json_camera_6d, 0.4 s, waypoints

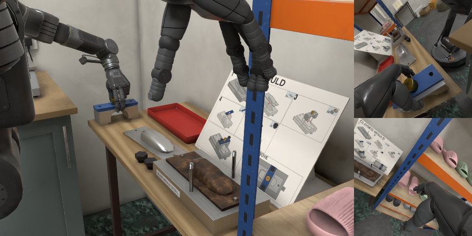R 32 -39 416, 1 93 37, 92 -16 37, 96, tips 15 -12 123, 21 106 124, 4 106 125, -13 107 122, -28 104 102. L -235 -49 1392, 1 93 37, -49 -32 81, 70, tips 15 -5 125, 24 -90 126, 7 -90 126, -10 -43 55, -22 -41 51. Base. Camera 524, -1 -93 -37
{"right": {"position": [0.032, -0.039, 0.416], "rotation": [-0.397, -0.333, 0.855, 0.918, -0.155, 0.366], "gripper": 0.096, "thumb": [0.015, -0.012, 0.123], "index": [0.021, 0.106, 0.124], "middle": [0.004, 0.106, 0.125], "ring": [-0.013, 0.107, 0.122], "little": [-0.028, 0.104, 0.102]}, "left": {"position": [-0.235, -0.049, 1.392], "rotation": [-0.871, 0.187, -0.453, -0.491, -0.316, 0.812], "gripper": 0.070, "thumb": [0.015, -0.005, 0.125], "index": [0.024, -0.090, 0.126], "middle": [0.007, -0.090, 0.126], "ring": [-0.010, -0.043, 0.055], "little": [-0.022, -0.041, 0.051]}, "base": [0.000, 0.000, 0.000]}

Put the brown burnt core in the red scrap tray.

{"right": {"position": [0.032, -0.039, 0.416], "rotation": [-0.397, -0.334, 0.855, 0.918, -0.154, 0.366], "gripper": 0.096, "thumb": [0.015, -0.012, 0.123], "index": [0.021, 0.106, 0.124], "middle": [0.004, 0.106, 0.125], "ring": [-0.013, 0.107, 0.122], "little": [-0.028, 0.104, 0.102]}, "left": {"position": [-0.235, -0.074, 1.382], "rotation": [-0.872, 0.185, -0.453, -0.490, -0.316, 0.813], "gripper": 0.082, "thumb": [0.015, -0.004, 0.125], "index": [0.023, -0.094, 0.126], "middle": [0.007, -0.092, 0.126], "ring": [-0.010, -0.041, 0.066], "little": [-0.021, -0.039, 0.060]}, "base": [0.000, 0.000, 0.000]}
